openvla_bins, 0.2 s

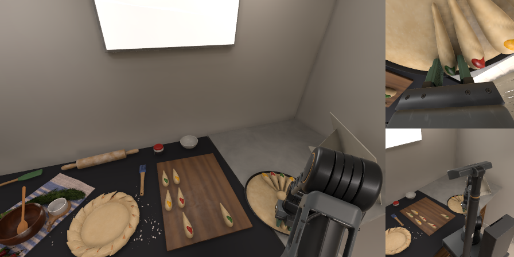R 378 393 714, -1 85 53, 92 21 -32, 34. Base. Camera 739, 0 -84 -54

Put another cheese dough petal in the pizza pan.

127 116 121 128 128 128 93 128 128 128
